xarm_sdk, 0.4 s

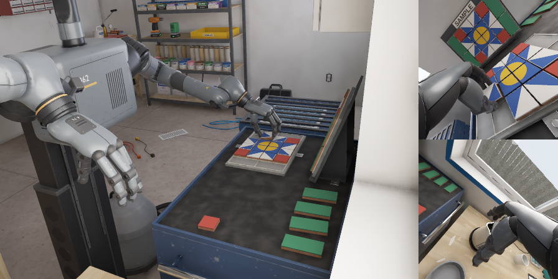R 418 -332 272, 0 0 -100, 100 0 0, 96, tips 17 -13 122, 29 106 123, 6 107 125, -18 107 121. L 454 450 39, 25 6 -97, -97 2 -25, 40, tips 17 -16 124, 26 -72 125, 6 -72 125, -14 -42 57. Base. Camera 844 -728 597, -43 80 -42, 89 45 -7
right.set_servo_cartesian([418.0, -332.0, 271.7, -179.7, 0.1, 90.1])
right.set_gripper_position(850)
right.move_thumb(16.9, -12.7, 121.9)
right.move_index(29.1, 106.0, 123.5)
right.move_middle(5.6, 107.0, 124.6)
right.move_ring(-18.0, 106.8, 121.1)
left.set_servo_cartesian([454.1, 450.4, 38.8, -165.3, 3.7, -90.3])
left.set_gripper_position(351)
left.move_thumb(16.5, -16.2, 123.8)
left.move_index(25.8, -72.4, 125.0)
left.move_middle(5.6, -72.4, 125.0)
left.move_ring(-13.5, -42.4, 57.1)
base.move(0.0, 0.0, 0.0)

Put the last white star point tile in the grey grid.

right.set_servo_cartesian([418.0, -332.2, 271.6, -179.7, 0.1, 90.1])
right.move_thumb(16.8, -12.7, 121.9)
left.set_servo_cartesian([451.8, 447.5, 33.8, -165.3, 3.8, -90.3])
left.set_gripper_position(221)
left.move_thumb(17.2, -25.8, 122.7)
left.move_index(25.8, -66.6, 124.0)
left.move_middle(5.6, -68.4, 123.7)
left.move_ring(-13.3, -41.6, 57.6)
